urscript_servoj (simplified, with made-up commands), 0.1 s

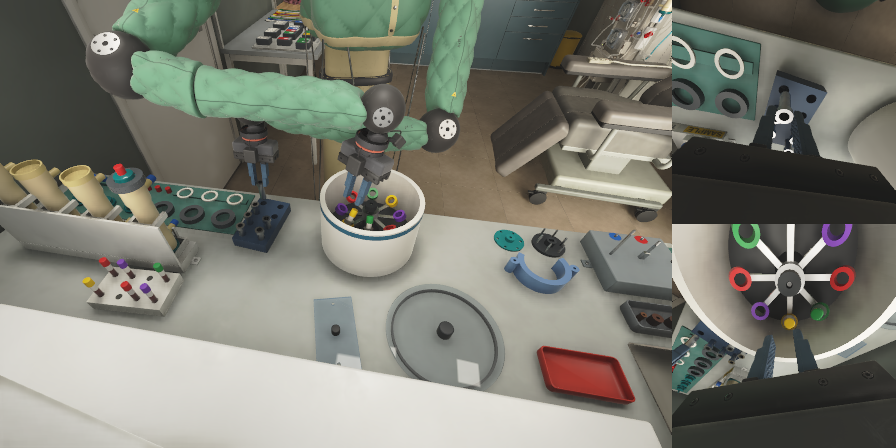R joints 61 37 -89 118 -124 98 -52, 598 -104 956, 6 -22 -97, 73 67 -11, 26. L joints 35 -5 -84 98 26 -101 74, 421 -348 877, 14 -5 -99, 27 96 -1, 23. Torso joints 883. Base. Camera 1141 -198 1429, -69 7 -72, 9 100 1
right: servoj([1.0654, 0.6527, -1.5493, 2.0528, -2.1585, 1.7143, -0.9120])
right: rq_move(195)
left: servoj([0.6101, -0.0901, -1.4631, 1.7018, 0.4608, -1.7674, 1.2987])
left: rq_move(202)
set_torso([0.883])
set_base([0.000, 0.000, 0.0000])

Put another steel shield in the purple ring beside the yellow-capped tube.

right: servoj([1.0817, 0.7488, -1.5342, 2.0690, -2.1357, 1.6641, -1.0141])
left: servoj([0.6330, -0.0448, -1.4330, 1.7745, 0.5034, -1.7684, 1.2736])
left: rq_move(255)
set_base([0.000, 0.000, 0.0005])
